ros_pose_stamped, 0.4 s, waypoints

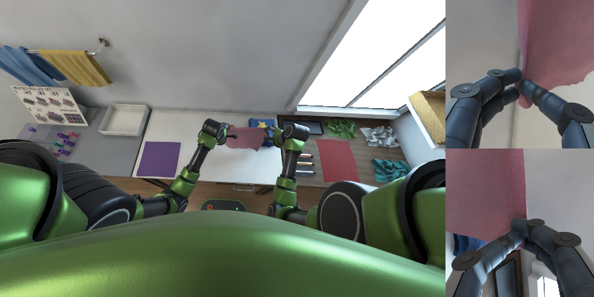R 543 -232 1093, 75 27 -60, 62 1 79, 0, tips 0 -3 145, 12 -1 146, -12 6 148. L 540 1 1093, 74 -25 -62, -64 0 -77, 0, tips 0 8 145, 12 -7 148, -12 -6 147. Base. Head 3 66. Camera 92 2 1826, 41 2 -91, 5 -100 0
right_pose: {position: {x: 0.5429, y: -0.2320, z: 1.0928}, orientation: {x: 0.586, y: 0.675, z: 0.390, w: 0.220}}
right_gripper: {position: 0.0000}
right_thumb: {thumb_x: 0.0000, thumb_y: -0.0026, thumb_z: 0.1454}
right_index: {index_x: 0.0115, index_y: -0.0011, index_z: 0.1461}
right_middle: {middle_x: -0.0115, middle_y: 0.0062, middle_z: 0.1476}
left_pose: {position: {x: 0.5397, y: 0.0014, z: 1.0932}, orientation: {x: -0.597, y: 0.674, z: -0.379, w: 0.215}}
left_gripper: {position: 0.0000}
left_thumb: {thumb_x: 0.0000, thumb_y: 0.0077, thumb_z: 0.1454}
left_index: {index_x: 0.0115, index_y: -0.0065, index_z: 0.1478}
left_middle: {middle_x: -0.0115, middle_y: -0.0064, middle_z: 0.1473}
base: {forward: 0.0000, left: 0.0000, turn_left: 0.000}
head: {pan: 0.049, tilt: 1.151}

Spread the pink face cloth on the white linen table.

right_pose: {position: {x: 0.5657, y: -0.2376, z: 1.0891}, orientation: {x: 0.595, y: 0.676, z: 0.381, w: 0.212}}
right_thumb: {thumb_x: 0.0000, thumb_y: 0.0225, thumb_z: 0.1289}
right_index: {index_x: 0.0115, index_y: -0.0191, index_z: 0.1355}
right_middle: {middle_x: -0.0115, middle_y: -0.0166, middle_z: 0.1354}
left_pose: {position: {x: 0.5621, y: -0.0030, z: 1.0893}, orientation: {x: -0.599, y: 0.673, z: -0.377, w: 0.215}}
left_thumb: {thumb_x: 0.0000, thumb_y: -0.0183, thumb_z: 0.1296}
left_index: {index_x: 0.0115, index_y: 0.0163, index_z: 0.1353}
left_middle: {middle_x: -0.0115, middle_y: 0.0150, middle_z: 0.1352}
